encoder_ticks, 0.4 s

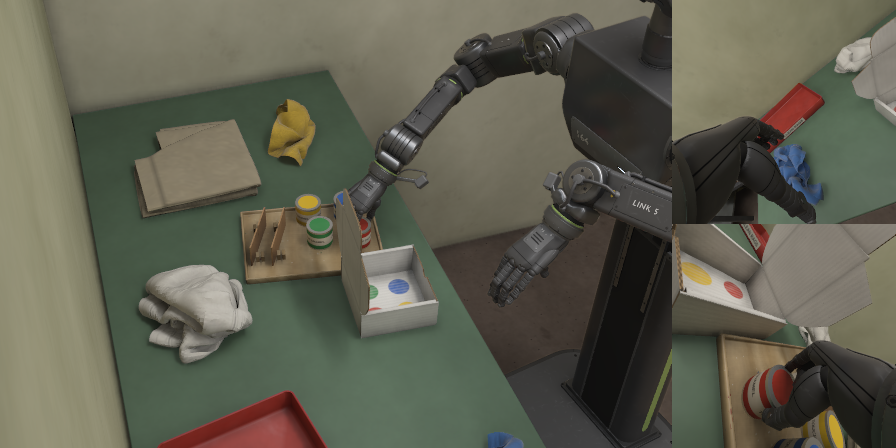R joints -9 57 -17 111 31 -39 14, 450 -333 53, 16 -13 -98, 93 35 10, 34, tips 12 9 105, 13 75 107, 6 37 60, -8 33 54, -18 32 49. L joints 119 57 -113 139 64 -74 86, 430 167 322, 0 0 -100, -100 0 0, 81, tips 13 10 103, 18 -89 104, 3 -90 105, -11 -90 102, -24 -88 86. Torso joints 802. Base. Camera 1160 945 1371, -34 -66 -67, -89 46 0
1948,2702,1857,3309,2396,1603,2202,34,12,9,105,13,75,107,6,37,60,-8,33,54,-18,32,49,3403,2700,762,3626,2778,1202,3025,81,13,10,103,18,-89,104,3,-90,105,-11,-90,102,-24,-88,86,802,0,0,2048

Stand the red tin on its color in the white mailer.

1947,2717,1869,3336,2405,1581,2214,19,15,31,101,14,60,108,6,37,55,-8,33,50,-17,33,46,3404,2700,762,3626,2778,1202,3025,81,13,10,103,18,-89,104,3,-90,105,-11,-90,102,-24,-88,86,802,0,0,2048
